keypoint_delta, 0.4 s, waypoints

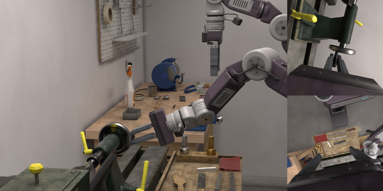R 249 237 1642, 0 100 0, -21 0 -98, 110. L -62 432 1464, -94 34 6, -34 -94 7, 17. Camera 646, 0 19 98, 100 2 0

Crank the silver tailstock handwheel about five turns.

R505498498499501501500501501 L489458503502503499499494500
